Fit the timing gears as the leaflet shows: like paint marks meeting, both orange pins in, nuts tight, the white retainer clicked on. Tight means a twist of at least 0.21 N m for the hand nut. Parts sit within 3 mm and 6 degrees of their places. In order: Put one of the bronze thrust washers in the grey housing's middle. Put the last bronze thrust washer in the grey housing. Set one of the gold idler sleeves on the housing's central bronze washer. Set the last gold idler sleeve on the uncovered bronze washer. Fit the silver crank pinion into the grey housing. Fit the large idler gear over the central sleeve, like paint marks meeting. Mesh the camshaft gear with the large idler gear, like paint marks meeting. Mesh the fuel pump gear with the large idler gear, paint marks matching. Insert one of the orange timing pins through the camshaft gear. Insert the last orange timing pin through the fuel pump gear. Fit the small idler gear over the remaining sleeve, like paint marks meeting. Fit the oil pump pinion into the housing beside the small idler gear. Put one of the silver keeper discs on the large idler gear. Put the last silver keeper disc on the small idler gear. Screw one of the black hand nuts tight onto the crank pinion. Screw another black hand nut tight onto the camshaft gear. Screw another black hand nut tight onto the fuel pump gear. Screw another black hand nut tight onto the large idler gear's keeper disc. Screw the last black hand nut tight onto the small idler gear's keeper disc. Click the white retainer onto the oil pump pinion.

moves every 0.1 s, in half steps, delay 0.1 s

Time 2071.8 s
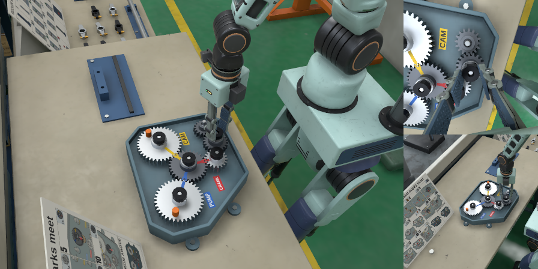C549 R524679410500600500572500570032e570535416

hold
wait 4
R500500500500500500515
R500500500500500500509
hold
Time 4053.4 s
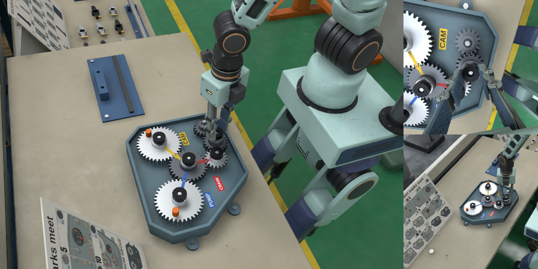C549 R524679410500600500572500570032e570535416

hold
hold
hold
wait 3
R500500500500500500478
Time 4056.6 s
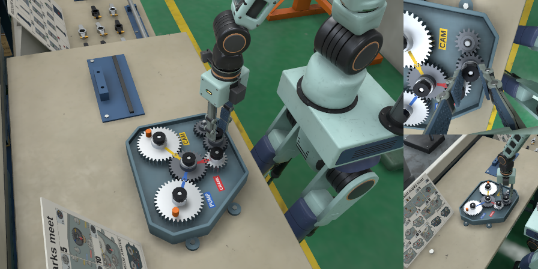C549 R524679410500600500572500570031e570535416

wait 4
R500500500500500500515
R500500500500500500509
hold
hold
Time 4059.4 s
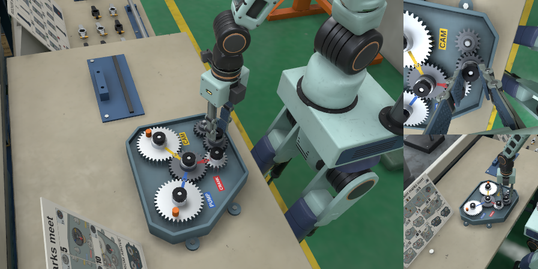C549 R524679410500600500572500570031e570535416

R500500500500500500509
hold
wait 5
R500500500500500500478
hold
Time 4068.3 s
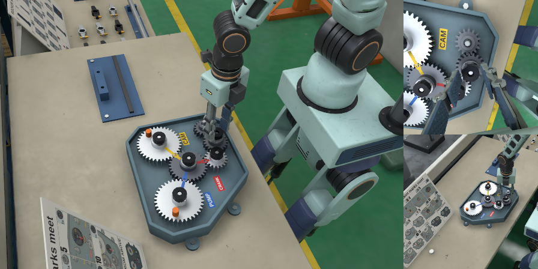C549 R524679410500600500572500570040e570535416

hold
hold
hold
hold
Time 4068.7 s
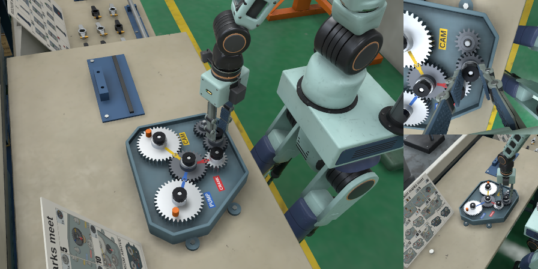C549 R524679410500600500572500570032e570535416

hold
hold
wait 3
R500500500500500500514
R500500500500500500509
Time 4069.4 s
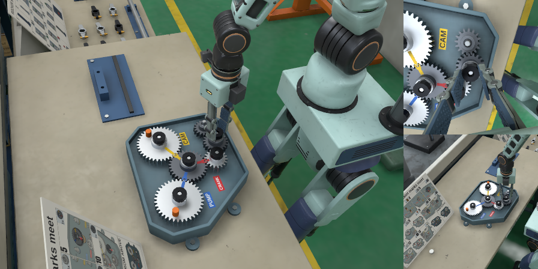C549 R524679410500600500572500570031e570535416

hold
hold
hold
hold
hold
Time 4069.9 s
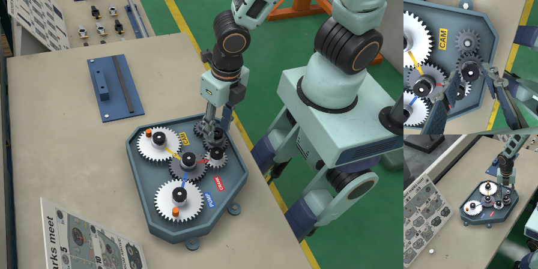C549 R524679410500600500572500570045e570535416

hold
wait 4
R500500500500500500478
hold
hold
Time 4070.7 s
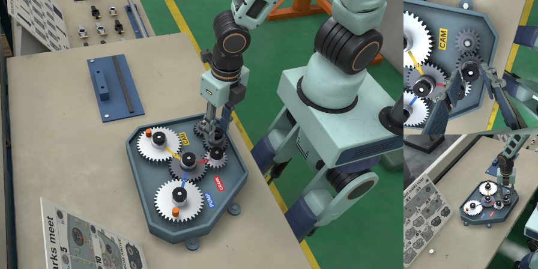C549 R524679410500600500572500570040e570535416

hold
hold
hold
hold
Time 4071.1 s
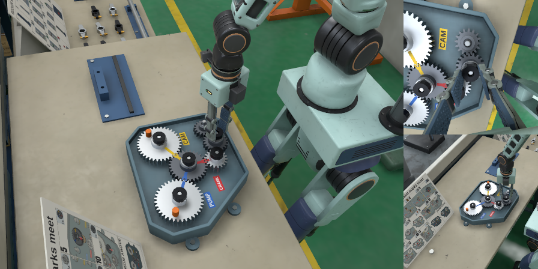C549 R524679410500600500572500570031e570535416

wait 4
R500500500500500500514
R500500500500500500509
hold
hold
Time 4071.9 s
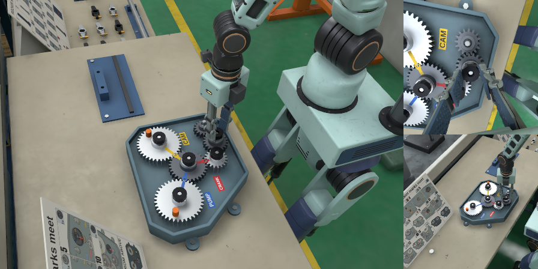C549 R524679410500600500572500570038e570535416

hold
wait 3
R500500500500500500478
hold
hold
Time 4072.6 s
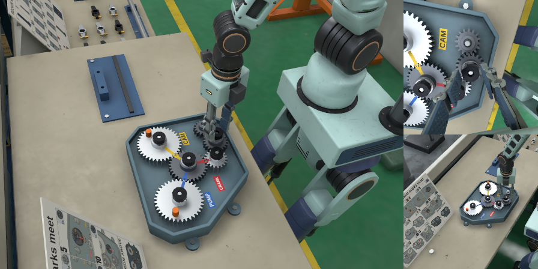C549 R524679410500600500572500570037e570535416

hold
hold
hold
hold
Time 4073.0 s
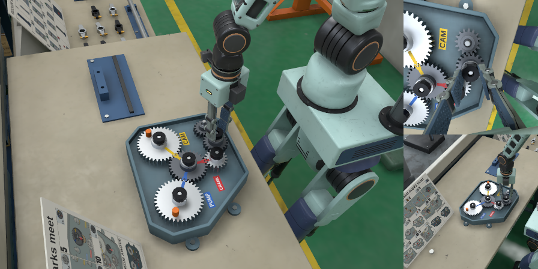C549 R524679410500600500572500570031e570535416

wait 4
R500500500500500500515
R500500500500500500509
hold
hold
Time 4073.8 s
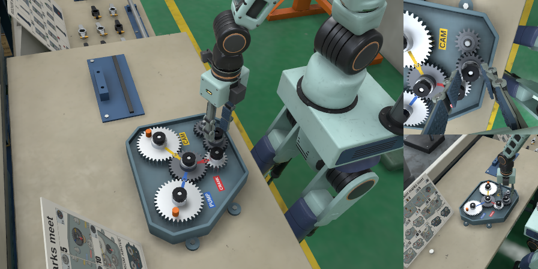C549 R524679410500600500572500570041e570535416

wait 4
R500500500500500500478
hold
hold
hold
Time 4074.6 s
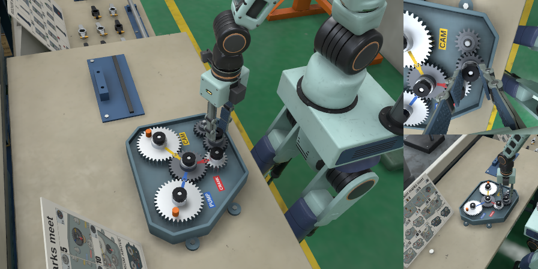C549 R524679410500600500572500570032e570535416

hold
hold
hold
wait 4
R500500500500500500514
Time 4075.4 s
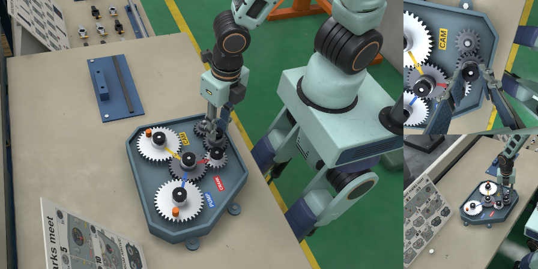C549 R524679410500600500572500570031e570535416

R500500500500500500509
hold
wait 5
R500500500500500500478
hold
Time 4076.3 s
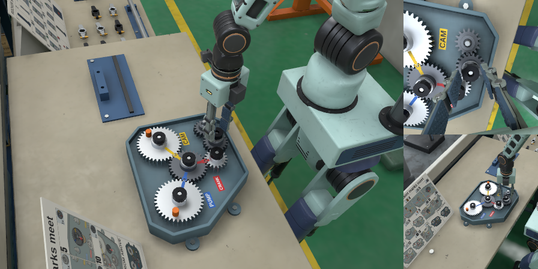C549 R524679410500600500572500570040e570535416

hold
hold
hold
hold
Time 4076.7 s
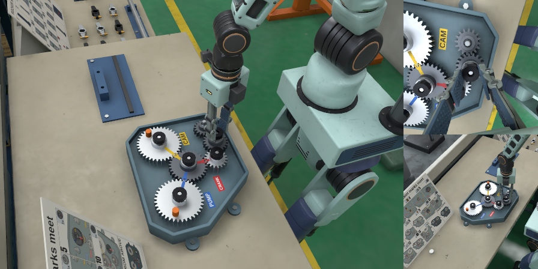C549 R524679410500600500572500570032e570535416

hold
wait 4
R500500500500500500514
R500500500500500500509
hold
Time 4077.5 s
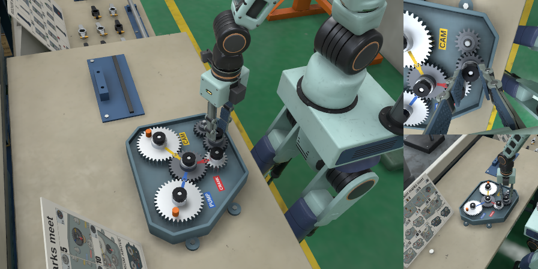C549 R524679410500600500572500570031e570535416

hold
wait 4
R500500500500500500478
hold
hold
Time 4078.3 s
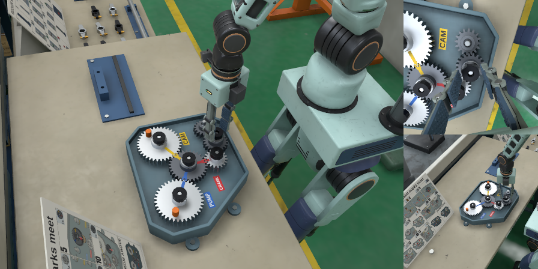C549 R524679410500600500572500570040e570535416

hold
hold
hold
hold
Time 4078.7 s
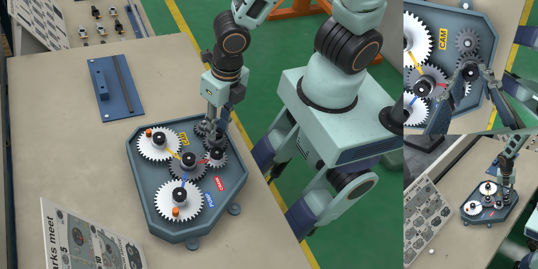C549 R524679410500600500572500570031e570535416

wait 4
R500500500500500500514
R500500500500500500509
hold
hold
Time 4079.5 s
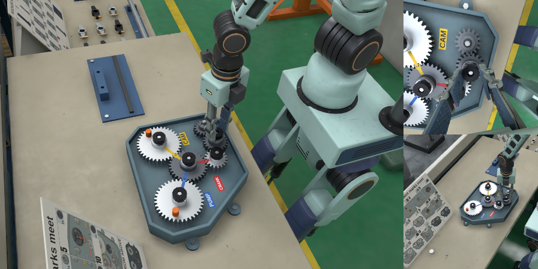C549 R524679410500600500572500570037e570535416

hold
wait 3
R500500500500500500478
hold
hold
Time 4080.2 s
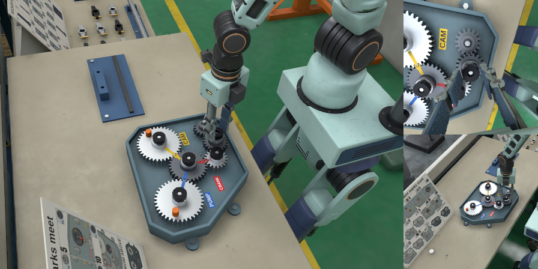C549 R524679410500600500572500570033e570535416

hold
hold
hold
hold
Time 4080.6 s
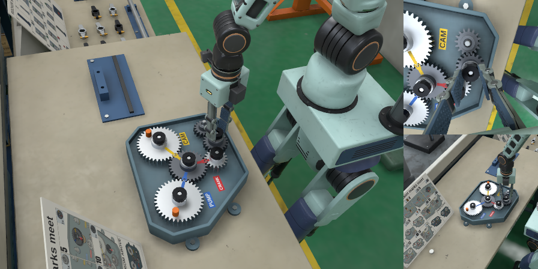C549 R524679410500600500572500570031e570535416

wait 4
R500500500500500500515
R500500500500500500509
hold
hold
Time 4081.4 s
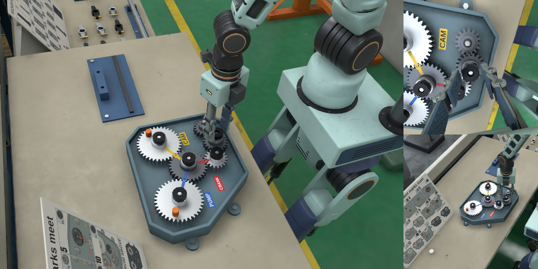C549 R524679410500600500572500570040e570535416

hold
hold
hold
hold
R500500500500500500478
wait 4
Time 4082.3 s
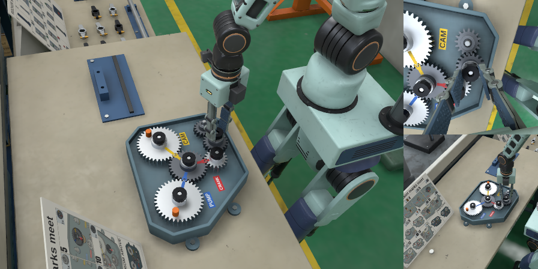C549 R524679410500600500572500570032e570535416

hold
hold
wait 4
R500500500500500500515
R500500500500500500509
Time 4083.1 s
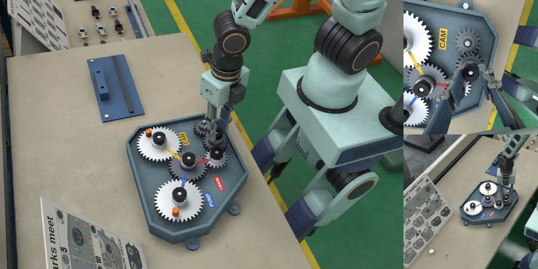C549 R524679410500600500572500570031e570535416

hold
hold
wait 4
R500500500500500500478
hold
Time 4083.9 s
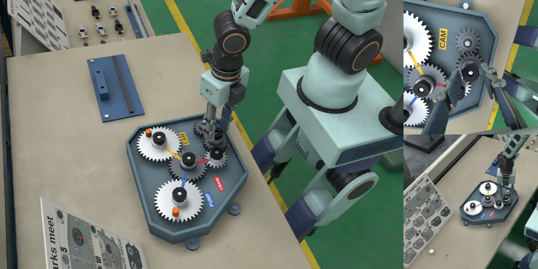C549 R524679410500600500572500570040e570535416

hold
hold
hold
hold
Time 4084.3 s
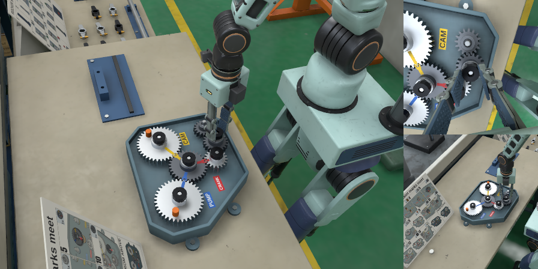C549 R524679410500600500572500570032e570535416

hold
hold
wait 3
R500500500500500500515
R500500500500500500509
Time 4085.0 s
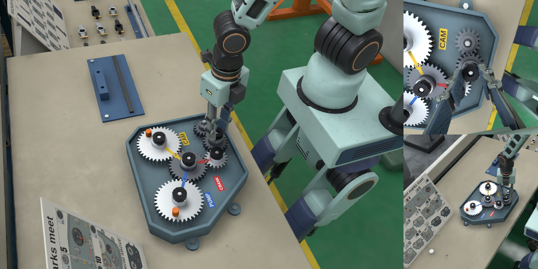C549 R524679410500600500572500570031e570535416

hold
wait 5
R500500500500500500478
hold
hold
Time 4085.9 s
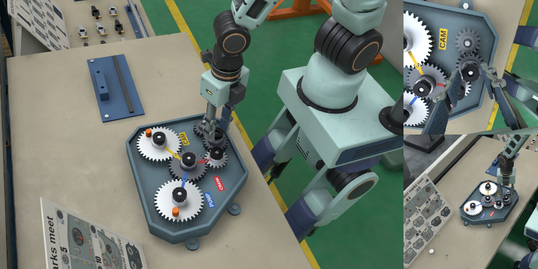C549 R524679410500600500572500570040e570535416

hold
hold
hold
hold
